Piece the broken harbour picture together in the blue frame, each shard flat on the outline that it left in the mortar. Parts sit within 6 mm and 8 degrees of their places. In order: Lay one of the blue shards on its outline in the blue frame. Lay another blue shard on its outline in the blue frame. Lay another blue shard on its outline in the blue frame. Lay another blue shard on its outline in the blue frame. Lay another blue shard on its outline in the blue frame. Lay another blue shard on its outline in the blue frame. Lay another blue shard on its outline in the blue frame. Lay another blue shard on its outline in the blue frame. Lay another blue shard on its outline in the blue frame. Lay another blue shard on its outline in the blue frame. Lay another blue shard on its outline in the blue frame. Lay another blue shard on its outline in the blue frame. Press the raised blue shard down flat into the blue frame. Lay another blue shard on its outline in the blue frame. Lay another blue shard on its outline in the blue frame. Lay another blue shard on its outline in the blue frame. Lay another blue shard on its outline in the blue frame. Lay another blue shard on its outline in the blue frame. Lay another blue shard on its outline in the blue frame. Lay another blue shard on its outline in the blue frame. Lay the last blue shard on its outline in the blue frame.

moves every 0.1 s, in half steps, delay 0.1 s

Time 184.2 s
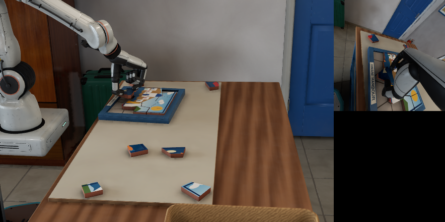C522 R459660700500600500570500571026t523533656i524597656m509564589r486561579l469560572e344549680

R496508500
R495510498
R496512497
R499510498
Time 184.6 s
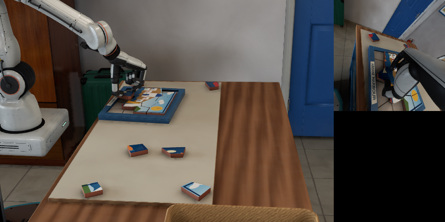C522 R459662700501600498570501571026t523533656i524597656m509564589r486561579l469560572e343549680

R499508498
R499506498
R499506498
R499504498
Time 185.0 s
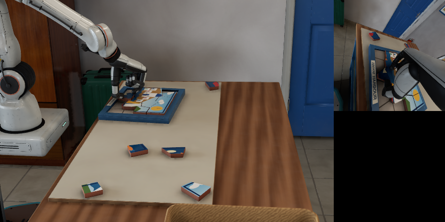C522 R459664700501600498570501571026t523533656i524597656m509564589r486561579l469560572e345549680

R497504499
hold
hold
hold
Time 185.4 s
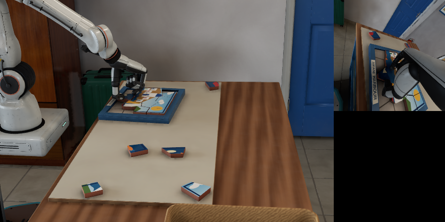C522 R459665700501600498570501571026t523533656i524597656m509564589r486561579l469560572e345549680

Rt500508497i501492497
Rt500501500i500499500
Rt500499501i500501500
Rt498499503i500502500
Rt500498505i500503500
Rt499498503i499505503m500498507r500498506l501498505
Rt501499499m500499508r500498505l500498504
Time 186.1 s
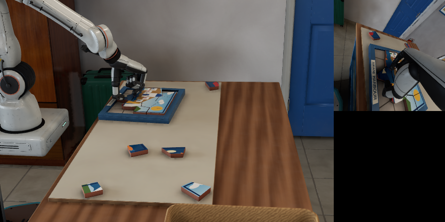C522 R459665700501600498570501571029t521532659i524599656m509564589r486561579l469560572e345549680

Rt501499498i499502503m500500508r500497510l501497508
R497500499i499502502m500500508
R497500499i499503502l501499505
R497496499r500500502
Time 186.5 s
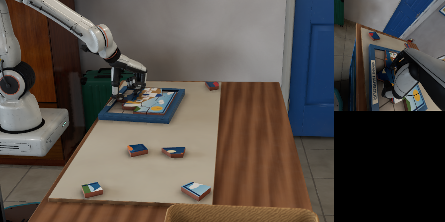C522 R459664700501600498570500571030t523530658i523601659m509563599r486557589l469556580e345549680

R497488499i499503502
R505482504500502500500i500501501
R520482512500508500500i500499499m500500501r500500501l500500501
R545486523500514500500m500500502r500500502l500500502
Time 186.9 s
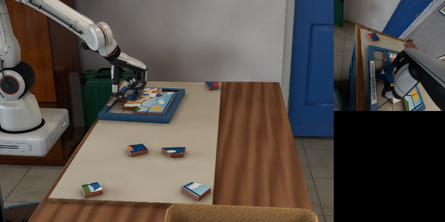C522 R460662700501600498571500570032t523530658i522604661m509562603r486557591l470556582e344549680

R574488539500520500500
R593490549500524500500
R604494555501526497500m500500501r500500501
R604496555503526496500
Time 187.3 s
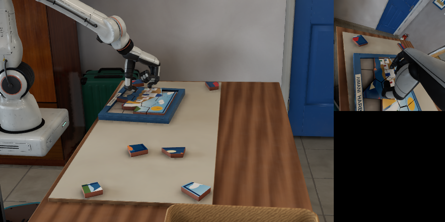C522 R475659708499600498580502560031t523530658i523603660m509562605r486557593l469556584e355548679

R602496556503524496500
R602498556502524495500
R601498554502526495500
R601498554502526495500
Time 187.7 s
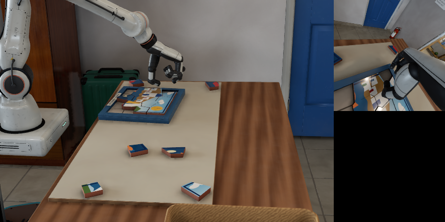C522 R498659720499600499590502544031t523530658i523603660m509562605r486557594l469556584e375550683

R604498555500526496500
R604502555500526496500
R603506553502526495500
R599514550502526495500
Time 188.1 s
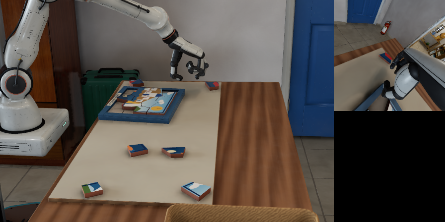C522 R520658732499600499597502525031t523530658i523603660m509562605r486557594l469556584e394558690

R585522542500524496500
R570524535500522496500
R548522524502518495500
R528516514502510495500
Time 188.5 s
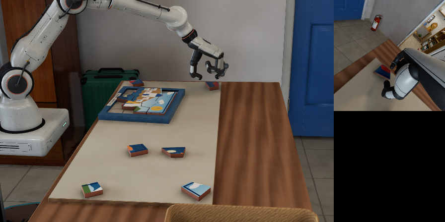C522 R540662743499600499600501507031t523530658i522603660m509562605r486557594l469556584e411570699

R511508503501504497500
hold
hold
hold
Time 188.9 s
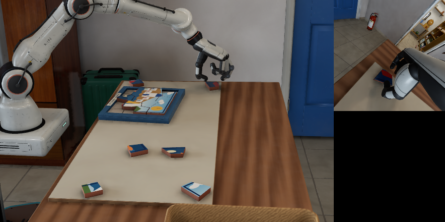C522 R544665745500600500600500502031t523530658i522603660m509562605r486557594l469556584e414574701

hold
hold
R496498497
hold
hold
